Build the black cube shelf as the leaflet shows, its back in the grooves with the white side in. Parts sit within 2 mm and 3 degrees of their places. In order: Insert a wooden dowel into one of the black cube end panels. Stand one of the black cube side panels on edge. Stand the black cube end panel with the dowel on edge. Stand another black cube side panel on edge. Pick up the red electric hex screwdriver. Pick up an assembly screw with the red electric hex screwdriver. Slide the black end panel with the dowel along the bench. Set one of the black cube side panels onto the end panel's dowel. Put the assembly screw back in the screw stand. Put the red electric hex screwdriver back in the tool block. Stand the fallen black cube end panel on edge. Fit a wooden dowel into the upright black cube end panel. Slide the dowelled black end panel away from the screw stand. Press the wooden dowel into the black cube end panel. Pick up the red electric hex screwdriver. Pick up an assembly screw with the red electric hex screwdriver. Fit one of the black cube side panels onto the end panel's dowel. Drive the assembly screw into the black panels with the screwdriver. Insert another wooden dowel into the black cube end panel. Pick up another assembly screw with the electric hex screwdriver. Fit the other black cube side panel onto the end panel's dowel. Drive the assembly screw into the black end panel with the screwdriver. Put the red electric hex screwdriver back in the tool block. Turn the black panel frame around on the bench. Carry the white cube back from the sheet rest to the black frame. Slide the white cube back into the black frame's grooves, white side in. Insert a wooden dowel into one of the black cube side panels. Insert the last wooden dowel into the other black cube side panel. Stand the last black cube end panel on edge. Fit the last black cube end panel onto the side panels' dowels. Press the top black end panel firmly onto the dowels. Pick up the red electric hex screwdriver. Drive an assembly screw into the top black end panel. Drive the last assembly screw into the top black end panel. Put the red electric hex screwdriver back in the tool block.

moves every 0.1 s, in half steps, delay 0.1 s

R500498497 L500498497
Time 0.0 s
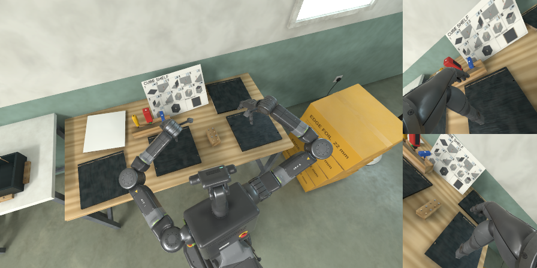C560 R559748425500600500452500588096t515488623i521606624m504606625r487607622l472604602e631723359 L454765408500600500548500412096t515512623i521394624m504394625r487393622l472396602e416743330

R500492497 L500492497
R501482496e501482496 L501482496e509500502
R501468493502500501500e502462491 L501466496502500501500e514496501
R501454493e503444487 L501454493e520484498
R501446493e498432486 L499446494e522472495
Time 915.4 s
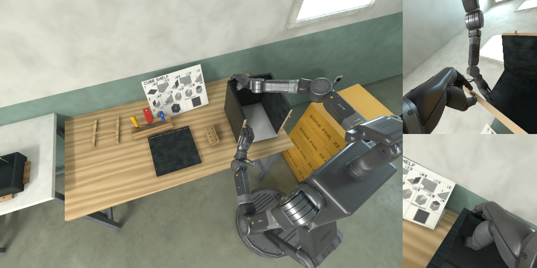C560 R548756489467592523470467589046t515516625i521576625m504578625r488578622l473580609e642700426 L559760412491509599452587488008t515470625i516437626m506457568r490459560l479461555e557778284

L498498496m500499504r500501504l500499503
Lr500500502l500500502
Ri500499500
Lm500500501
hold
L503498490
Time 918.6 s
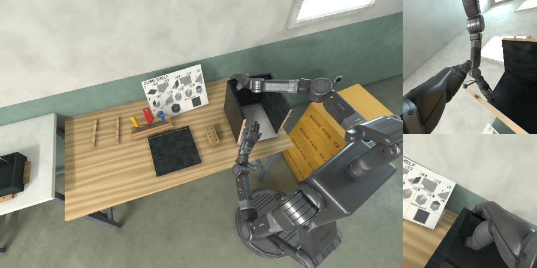C560 R548756489467592523470467589047t515516625i521578625m504578625r488578622l473580609e642700426 L560760405490508599452587488018t558402580i522372612m504365617r483361603l459383590e559778278

Rl499500500 Lt468541495i500552500m503558450r506575451l516569470
Rl499499500 Lt477530493m502518464r504531456l507539458
Ri499497500 Lt487518497l505510473
Rl500499501 Lt494504497i500504499m500501496r500501494l503501490
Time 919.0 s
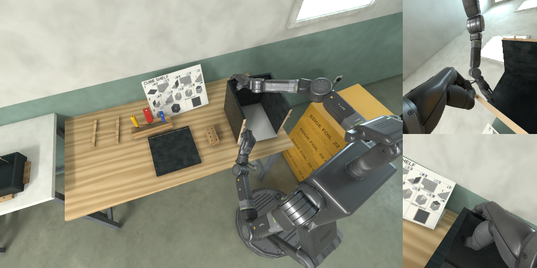C560 R548756489467592523470467589047t515516625i521578625m504578625r488578622l473579609e642700426 L560760405490508599452587488000t531444585i517446626m506455582r490459579l473459578e559778278

Ri500496500l500501501 Lt497502499r500500495l502500496
Lr500499496
Lt499501499
Ri500496499 Lt499501499
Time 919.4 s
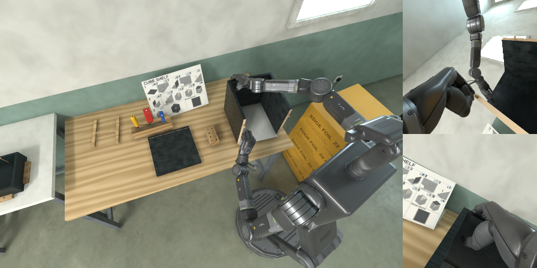C560 R548756489467592523470467589047t515516625i521578626m504578625r488578622l473580609e642700426 L560760405490508599452587488000t522456581i517452625m506457574r490460566l478461560e559778278

Lt499500499
hold
L499496502
L493496505499502502500
L494496508
L495498509
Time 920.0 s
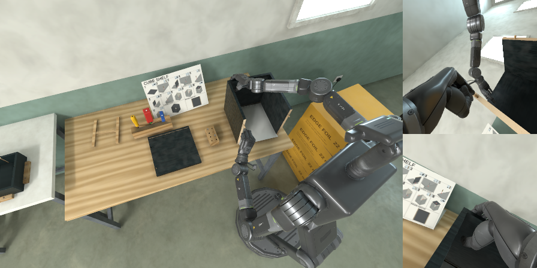C560 R548756489467592523470467589046t515516625i521577625m504578625r488578622l473580609e642700426 L560760406490509599451587488000t521456580i517452625m506457574r490460566l478461560e558778279

L498498512
R502498494i499497500 L497496516
R503498493 L499496514
Ri500497500 L499496514
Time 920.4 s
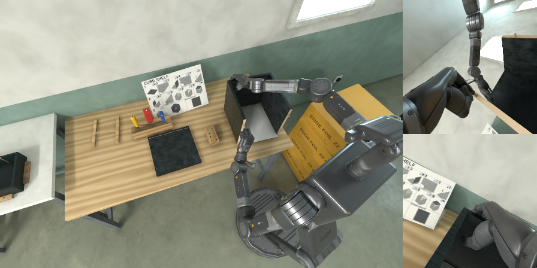C560 R548756489467592523470467589047t515516625i521578625m504578625r488578622l473580609e642700426 L559760408490509599451586488000t521456580i517452625m506457574r490460566l478461560e557778281

R502498491i500496500 L497498516
R502498491l500498500 L498498519
R502498488i500494500 L496500520i499497501
Rl500497500 L495500522i499496502
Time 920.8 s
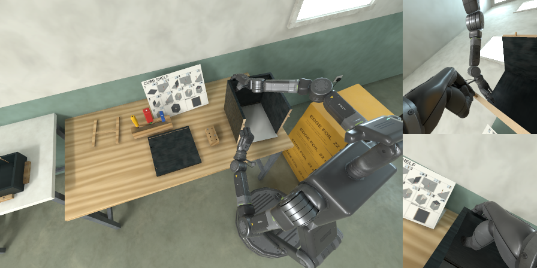C560 R548756489468592523470467590049t515516625i521581626m504578625r488578622l472582609e642700426 L558759410491508599451586488000t521456580i518455623m506457574r490460566l478461560e556778283

R500498487i500492500l500496500 L497500523i499495502
R500498484i500490499 L496500525i499494502
Ri500489499m500498500l500495501 L497500526
R496498479i500487499m500497500 L496502527i499492503
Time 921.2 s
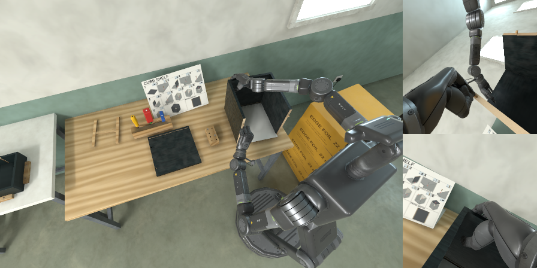C560 R549756489468592522470468590050t515516625i521583625m504580625r488578622l472582608e643700427 L558759412491508599451586488000t521456580i518457623m506457574r490460566l478461560e555778285

Ri500486499l500494501 L496502527i498491503
Ri501485499l501493501 L495502529i498490504
R492498475i501484499m500495499l501492501 L496504527i498489504
Ri501483499 L496504525i498488504
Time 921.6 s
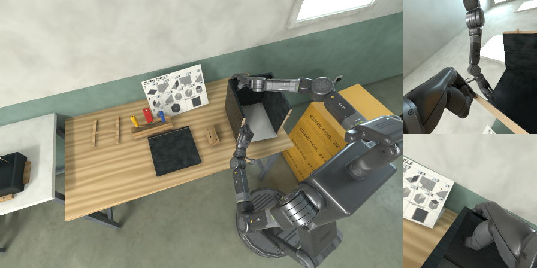C560 R550755490468592522471468590051t515516625i520583625m504580626r488579622l472583609e644700427 L558758414491508599451586488000t521456580i519460621m506457574r490460566l478461560e555778287

Ri501481499m501495499l501492501 Li498486505
Ri501480498m501494499l501492501 Li497484505
R487498469i501479498l502491501 Li497483506
Ri501479498m501494499r499499500 Li497482506
Ri501478498m501494499 Li497482506
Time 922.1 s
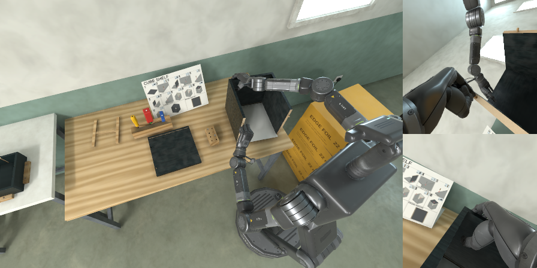C560 R550755490468592522471468590050t515516625i521583625m504579626r488579622l472582609e644699427 L558758415491509599451586488000t521456580i519459621m506457574r490460566l478461560e555778287

Ri501478497r500499500 Li497481506
Ri500477497m500494499r501500500l501492501
Ri500477496m500494498l501492501 Li497481506
Ri500476496m500494498
R482500468i501476496 L493504518
R483500471i501476496 L495506509
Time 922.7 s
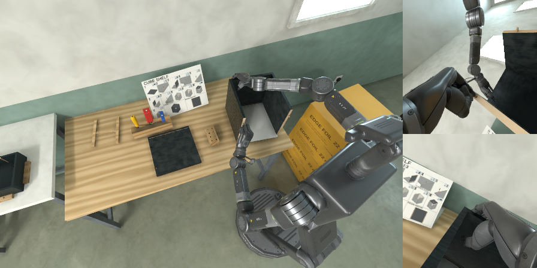C560 R551755490468592522471468590049t515516625i521581625m504578625r488578622l472580609e644699427 L558758414491509599451586488000t521456580i518458622m506457574r490460566l478461560e555778287

R481500472i501475496m501494499 L497506500
R482500475 L498506493
R484500479i500477495 L502502488
R484500482l501497500 L501502486
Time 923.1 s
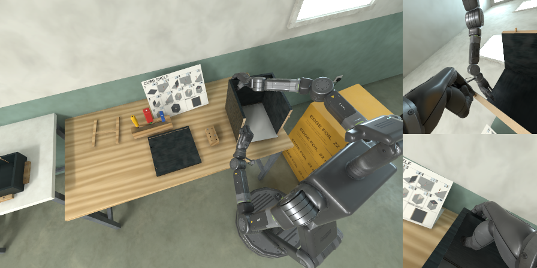C560 R550755490468592523471468590045t515516625i522576626m505575625r488578622l473576610e643700427 L558760413491509599451586487000t521456580i517453624m506457574r490460566l478461560e555778285

R486500486i499481495m500499499l501499500 L502500481i498487503
R489500491i499484496m499503500l501502500 L502498478i498488502
R494502495i499488497m499505501l499506500 L505496478i498491501
R500500500i499495499l499506499 L507498475i500501500
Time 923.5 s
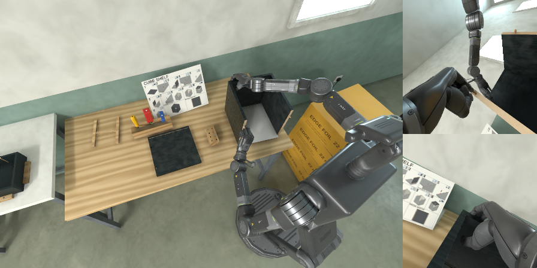C560 R548755489467592523471467590038t515516625i522565623m505573624r488578622l474574610e642700426 L558760410490509599451586487000t521456580i516442627m506457574r490460566l478461560e556778282

R500500500i499500500l499504499 L506498479i501509498
Ri500504501m500501500 L504498485i502509498
Ri500508502 Li501508498
Ri500513502
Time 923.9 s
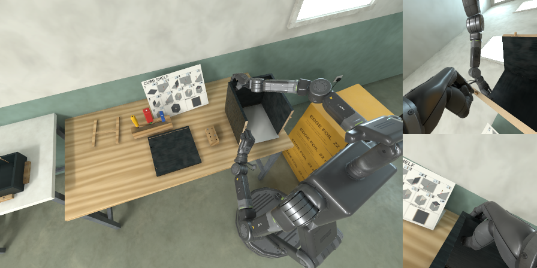C560 R547755489467592523470467589039t515516625i521563623m504577625r488578622l473580609e641701426 L559760406490509599451586487000t521456580i517449626m506457574r490460566l478461560e557778279

Ri500511501
Ri500507501
hold
hold
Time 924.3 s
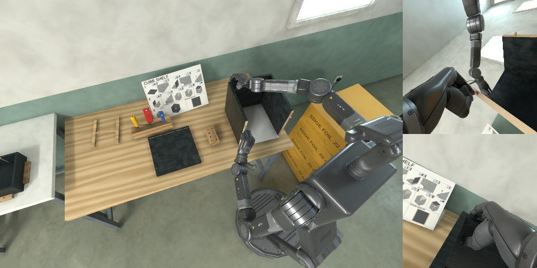C560 R547755490467592523470467589046t515516625i521577626m504578625r488578622l473580609e641701426 L559760406490509599451586487000t521456580i517452625m506457574r490460566l478461560e557778278

R503498500
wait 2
L507508475
L516520454498500499500e527502457
L533542440492500494500
L546556447484502487500
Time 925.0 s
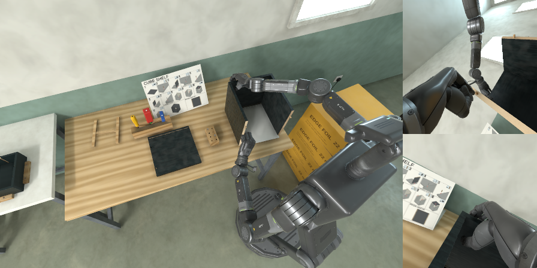C560 R547756490467592523470467589046t515516625i521577626m504578625r488578622l473580609e641701426 L560762402490509599451586487000t521456580i517452625m506457574r490460566l478461560e559778275

L557568471477504481500
L560570499469504478500
L561572516466504475500
L561572521466504475500
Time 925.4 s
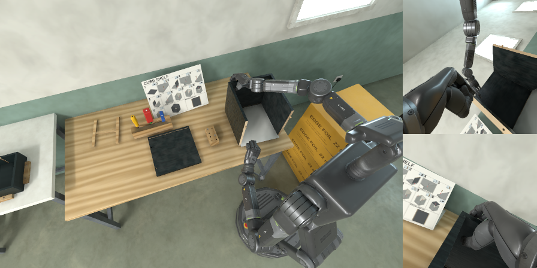C560 R547755490467592523470466589046t515516625i521577626m504578625r488578622l473580609e641701426 L570775396494524597461589476000t521456580i517452625m506457574r490460566l478461560e565778267

L559572519466504475500
L559568519466506475500
L559570516466506475500
L557570518466504475500
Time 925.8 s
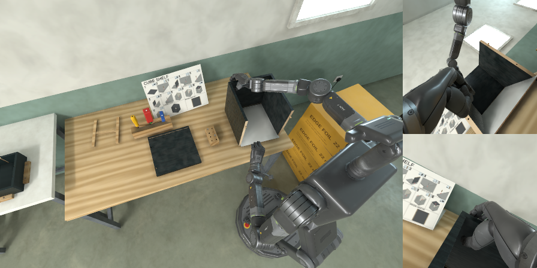C560 R547756490467592523470467589046t515516625i521577626m504578625r488578622l473580609e641701426 L582790400503545589474586457000t521456580i517452625m506457574r490460566l478461560e568779270

L559572519466504475500
L555572524468504476500
L540566533474504481500
L523558539482502488500
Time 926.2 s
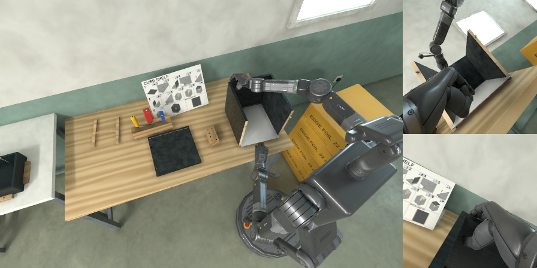C560 R547756490467592523470467589046t515516625i521577626m504578625r488578622l473580609e641701426 L593805403514562577487578439000t521456580i517452625m506457574r490460566l478461560e569781277

L504544539
L497534536497500497500
L492522529
L494516521
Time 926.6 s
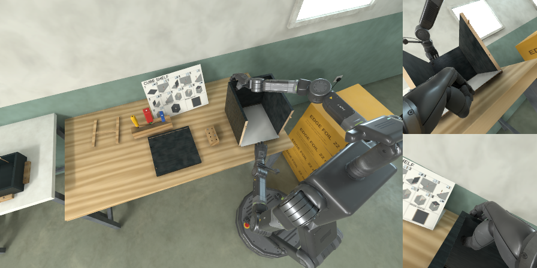C560 R547756490467592523470467589046t515516625i521577626m504578625r488578622l473580609e641701426 L596815411519567571491574433000t521456580i517452625m506457574r490460566l478461560e570782287

L497506510
hold
L500498500
hold
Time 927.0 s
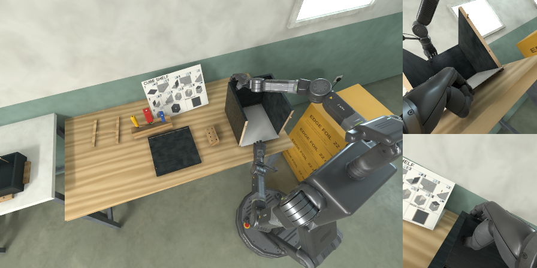C560 R547756490467592523470467589046t515516625i521577626m504578625r488578622l473580609e641701426 L595817414519567571491574433000t521456580i517452625m506457574r490460566l478461560e570782290

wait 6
L499498502
L496498505
L495498509500502500500
L496498512
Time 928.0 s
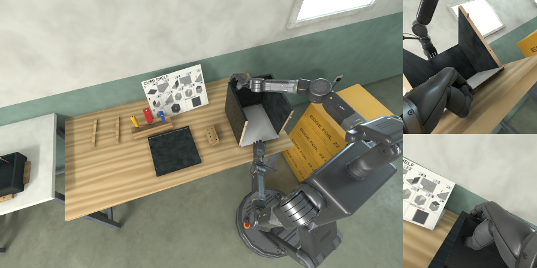C560 R547756490467592523470467589046t515516625i521577626m504578625r488578622l473580609e641701426 L595817415519567571491574433000t521456580i517452625m506457574r490460566l478461560e570782291

L496498515
L497498516
L497498513
L498496512i500499500
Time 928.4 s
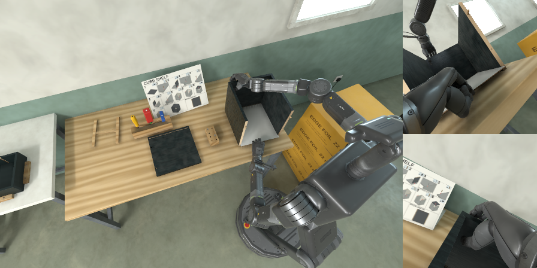C560 R547756490467592523470467589046t515516625i521577626m504578625r488578622l473580609e641701426 L594817418519568571490573433000t521456580i517453624m506457574r490460566l478461560e568781294

L498496509
Li500499500
L499498502i499497501
Li499496502
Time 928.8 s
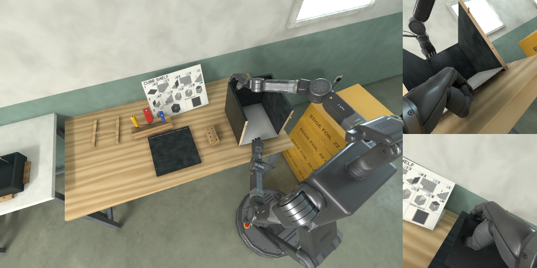C560 R547756490467592523470467589046t515516625i521577626m504578625r488578622l473580609e641701426 L593817419519568571490573433000t521456580i517453624m506457574r490460566l478461560e568781296

hold
Li500499500
Li500501500
Li500499500
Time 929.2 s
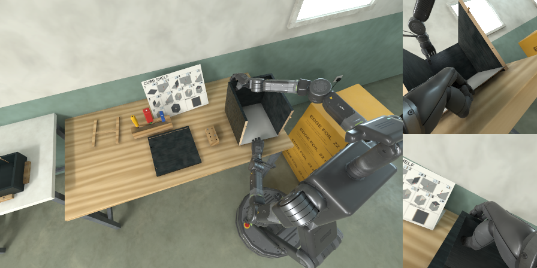C560 R547756490467592523470467589046t515516625i521577626m504578625r488578622l473580609e641701426 L593817419519568571490574433000t521456580i517453624m506457574r490460566l478461560e568781296

Li500499500
hold
Li500501500
Li500502500
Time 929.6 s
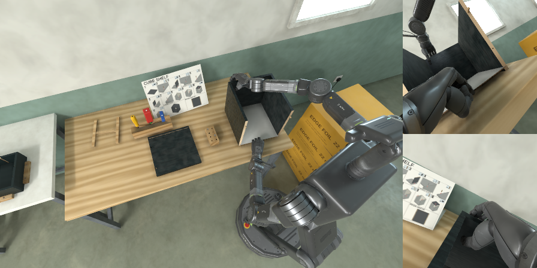C560 R547756490467592523470467589046t515516625i521577626m504578625r488578622l473580609e641701426 L593817420519568571490574433000t521456580i517452624m506457574r490460566l478461560e568781296

R500486497 L502494491i500501500
R500462497e500474500 L506484477i500499500
R501428496e509454502 L510472459
R504400488e513440503 L512460443
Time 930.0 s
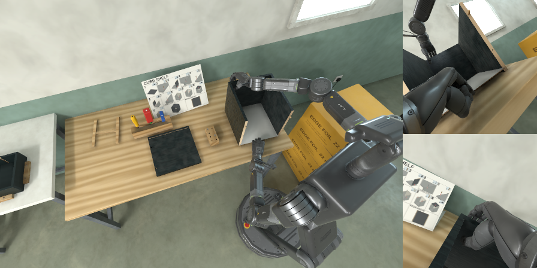C560 R547753490467592523470467589046t515516625i521577626m504578625r488578622l473580609e641699426 L594816418519568571490573433000t521456580i517453624m506457574r490460566l478461560e568781294

R508394468496498502500 L504456431500496497500
R514416434491496505500 L485458429498492493500i500498501
R521448404488494508500 L463468434494488488500
R528476386488494508500e566466514 L444478445494484485500
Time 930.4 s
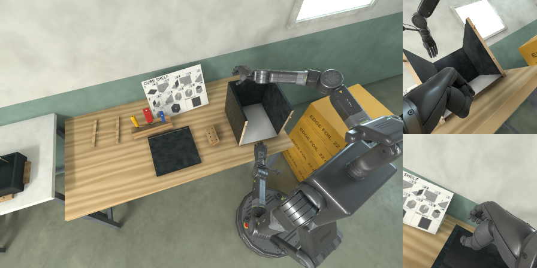C560 R549735482465591520470469590046t515516625i521577626m504578625r488578622l473580609e647688427 L593808405519568571495573432000t521456580i518453624m506457574r490460566l478461560e567781281

R527492380485494509500e559470509 L432486453494482482500
R528500379485494509500 L426490455494482482500
R527502378485492509500 L423490456494482482500
R527500378485492509500e542492505 L424490457493480484500
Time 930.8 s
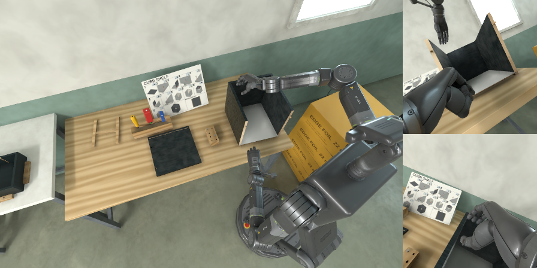C560 R554733459459590511468474591046t515516625i521577626m504578625r488578622l473580609e659682430 L580805395519569570511569429000t521456580i518452625m506457574r490460566l478461560e565779269

R527500380484494510500e533494504 L426490458493480484500
R528500379484494510500e526498503 L426490458492480481500
R527500378485492509500e520504504 L424492457494480482500
R525502379485492509500e512502502 L425492460493480484500
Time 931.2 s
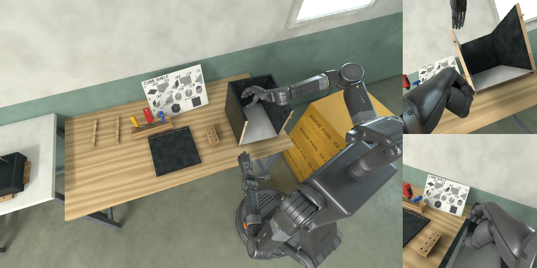C560 R559733439453588502466480592046t515516625i521577626m504578625r488578622l473580609e666681431 L567804388518570569526564428000t521456580i518452625m506457574r490460566l478461560e563775261

R525502379485492509500e504502501 L425492460493480484500
R525502379484494510500e497502500 L423490458492480481500
R526502382485494509500e492504501 L424490457494480482500
R526510382485492509500e480512499 L423490458493480484500
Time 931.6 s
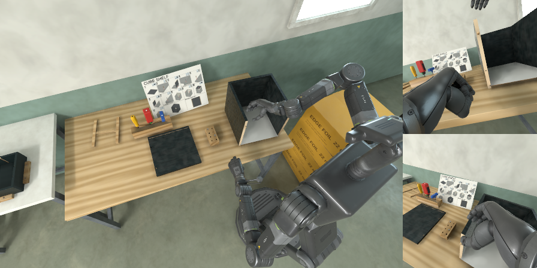C560 R564733412447584490463487592046t515516625i521577626m504578625r488578622l473580609e667682431 L551802379517571568545556430000t521456580i518452625m506457574r490460566l478461560e560771253

R525528389487492507500e469528500 L425492460493482484500
R520558405487494507500e462544503 L425490460493482484500
R514588432491496505500 L425492460491480482500
R510610456495496503500 L425492460492480481500
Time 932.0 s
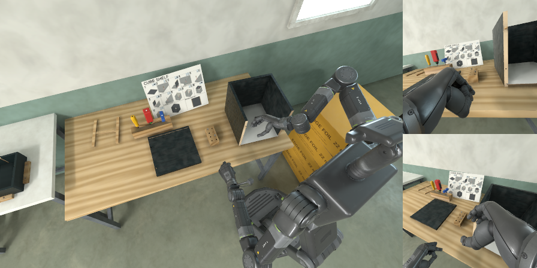C560 R568740392443580481459493591046t515516625i521577626m504578625r488578622l473580609e662686431 L536801371517573567559547434000t521456580i518452625m506457574r490460566l478461560e556767247

R507616472496498502500e473592501 L425488460494480482500e475464477
R508622481496498502500e481596495 L425492460493480484500
R506622479e489606491 L425490460491480482500
R508622481497498503500e504622485 L427492459491480482500
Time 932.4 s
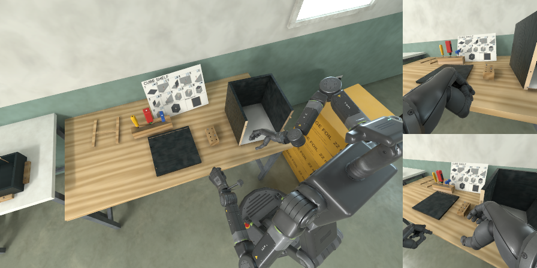C560 R569759386443579478458495591046t515516625i521577626m504578625r488578622l473580609e656703431 L523799363517573566571537440000t521456580i518452625m506457574r490460566l478461560e551761243

R506620479e512626479 L426490458493480484500
R508622481496500502500e521622471 L426490461493482484500
R506620479e525616463 L425490460493482484500
R508620481e528608459 L426490461492480481500
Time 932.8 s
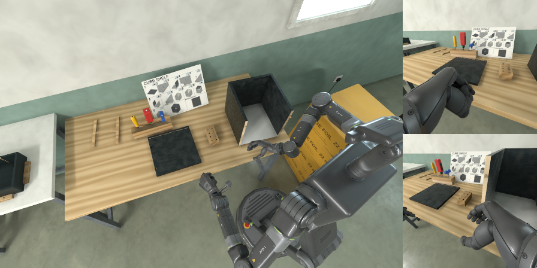C560 R570786381442578476457496590046t515516625i521577626m504578625r488578622l473580609e658727427 L507797354518575564583524449000t521456580i518452625m506457574r490460566l478461560e545754239

R507610482499498502500e525592459 L432492463493482484500
R506588487e525574463 L446492472494486488500
R505558491e521550471 L464494481496490492500
R503528497499500502500 L483496492
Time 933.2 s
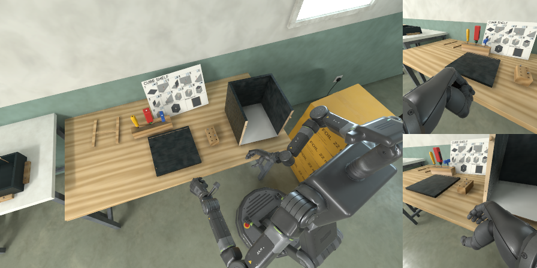C560 R571806378442577475457496590046t515516625i521577626m504578625r488578622l473580609e663745420 L494796347519575563590513458000t521456580i518452625m506457574r490460566l478461560e538746237

hold
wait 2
L502498501
hold
R499498504
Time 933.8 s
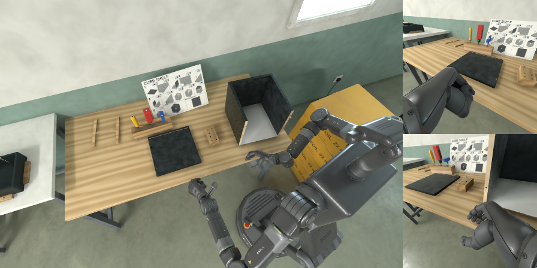C560 R571808378441577475457496590046t515516625i521577626m504578625r488578622l473580609e665748418 L493796347519575563591512459000t521456580i518452625m506457574r490460566l478461560e537744237

L502500504
hold
hold
hold
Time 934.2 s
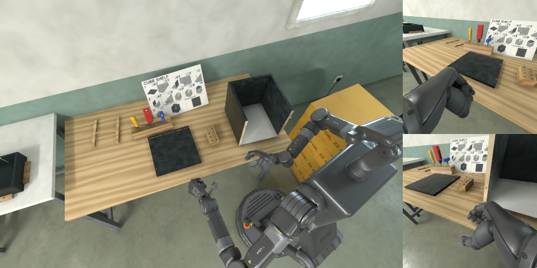C560 R571808378441577475457496590046t515516625i521577626m504578625r488578622l473580609e665748418 L493796347519575563591512459000t521456580i518452625m506457574r490460566l478461560e537744237

R502500501i500501500
Rt513506500i501509500m500504501
Rt539524494i502531495m500515502r499511501l499503500
Rt551546479i504548485m500550495r498528499l495512497
Rt538562463i505551474m500565481r496548489l492523492
Rt503564455i504534477m501552475r496548480l489535480
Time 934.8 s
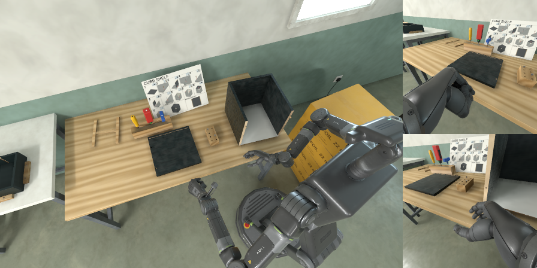C560 R571808378441577475457496590051t554539619i523609621m504600628r487592623l471585608e665748418 L493796347519575563591512459000t521456580i518452625m506457574r490460566l478461560e537744237

Rt487543470i502515487r497531482l493525484
Rt488520484
Rt495503499i497494506m500496504
Rt498488509i491465525m499462522r501480513l500494505
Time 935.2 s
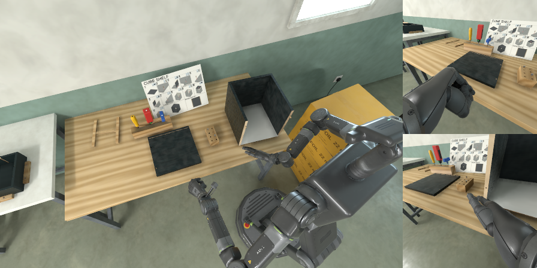C560 R571808378441577475457496590030t560602575i527642599m505652603r483639603l461618590e665748418 L493796347519575563591512459000t521456580i518452625m506457574r490460566l478461560e537744237

Rt491474514i490432529m500413511r503434515l504464515
Rt480462509i494422517m501406472r506408482l513430499
Rt469456497i499443501m502439453r506429449l515432467
Rt476468493m501480465r503470456l505462458
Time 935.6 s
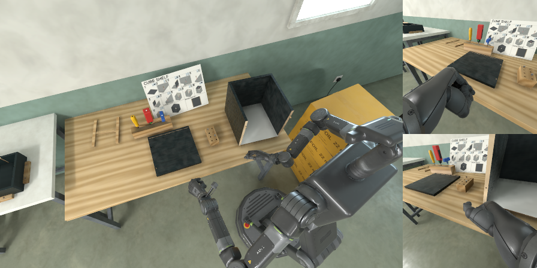C560 R571808378441577475457496590000t548578588i516577629m505564613r487570615l472577604e665748418 L493796347519575563591512459000t521456580i518452625m506457574r490460566l478461560e537744237

Rt486484494i501490497
Rt495495498i500497499r501499494l503500493
Rt496496499i500498500m501499498r500501495l501500496
Rt497497499m501499498r500501496l501500497 B501504498
